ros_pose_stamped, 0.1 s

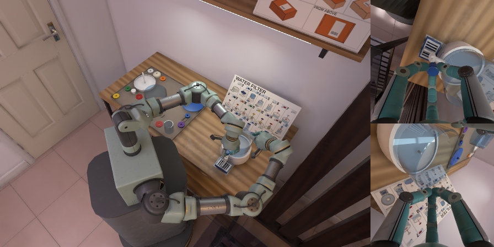R 625 11 204, -1 77 -64, -1 64 77, 0, tips 0 -9 147, 6 3 147, -6 3 147. L 477 -4 155, -1 0 -100, 5 100 0, 19, tips 0 19 146, 14 -8 146, -14 -9 146. Base. Camera 68 -513 1268, 19 56 -81, 94 -35 -2
right_pose: {position: {x: 0.6254, y: 0.0114, z: 0.2042}, orientation: {x: 0.005, y: -0.906, z: -0.422, w: 0.004}}
right_gripper: {position: 0.0000}
right_thumb: {thumb_x: 0.0000, thumb_y: -0.0086, thumb_z: 0.1466}
right_index: {index_x: 0.0063, index_y: 0.0027, index_z: 0.1475}
right_middle: {middle_x: -0.0065, middle_y: 0.0028, middle_z: 0.1474}
left_pose: {position: {x: 0.4766, y: -0.0041, z: 0.1552}, orientation: {x: -0.024, y: -1.000, z: -0.001, w: 0.003}}
left_gripper: {position: 0.0186}
left_thumb: {thumb_x: 0.0000, thumb_y: 0.0188, thumb_z: 0.1457}
left_index: {index_x: 0.0144, index_y: -0.0075, index_z: 0.1460}
left_middle: {middle_x: -0.0145, middle_y: -0.0085, middle_z: 0.1456}
base: {forward: 0.0000, left: 0.0000, turn_left: 0.000}

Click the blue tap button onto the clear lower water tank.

right_pose: {position: {x: 0.6253, y: 0.0122, z: 0.2044}, orientation: {x: 0.005, y: -0.907, z: -0.422, w: 0.004}}
right_thumb: {thumb_x: 0.0000, thumb_y: -0.0046, thumb_z: 0.1449}
right_index: {index_x: 0.0012, index_y: -0.0002, index_z: 0.1446}
right_middle: {middle_x: -0.0014, middle_y: -0.0001, middle_z: 0.1444}
left_pose: {position: {x: 0.4766, y: -0.0043, z: 0.1529}, orientation: {x: -0.023, y: -1.000, z: 0.001, w: 0.001}}
left_gripper: {position: 0.0041}
left_thumb: {thumb_x: 0.0000, thumb_y: -0.0010, thumb_z: 0.1350}
left_index: {index_x: -0.0099, index_y: 0.0080, index_z: 0.1291}
left_middle: {middle_x: 0.0083, middle_y: 0.0062, middle_z: 0.1288}
base: {forward: 0.0001, left: -0.0001, turn_left: 0.000}
